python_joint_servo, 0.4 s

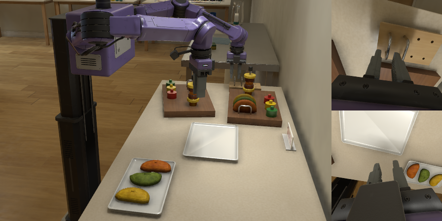R joints 125 56 57 102 -42 -100 43, 503 -285 215, 0 0 -100, 46 -89 0, 28. L joints 103 48 54 71 -49 -82 -45, 590 378 80, 0 0 -100, 100 8 0, 26. Torso joints 811. Base. Camera 672 -1480 649, -21 90 -39, 97 23 1
right.servo_j([2.177, 0.985, 0.987, 1.788, -0.731, -1.746, 0.742])
right.gripper.move(0.028)
left.servo_j([1.806, 0.837, 0.945, 1.247, -0.854, -1.423, -0.779])
left.gripper.move(0.026)
torso.move(0.811)
base.move(0.000, 0.000, 0.000)

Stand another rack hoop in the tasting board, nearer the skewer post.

left.servo_j([1.773, 0.827, 0.937, 1.230, -0.870, -1.378, -0.801])
